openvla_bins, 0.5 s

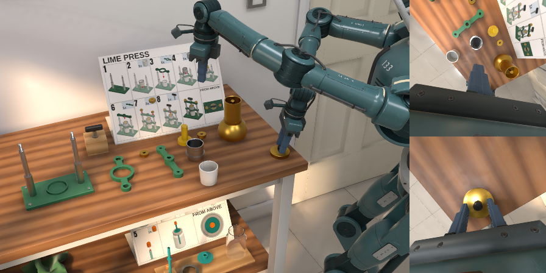R 252 30 1662, -23 81 54, -4 -56 83, 37. L -9 -176 1502, -7 81 58, 38 -52 77, 0. Base. Camera 993, -1 -83 -56

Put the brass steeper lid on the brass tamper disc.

128 128 128 128 128 128 0 128 128 128 128 128 128 0 128 128 128
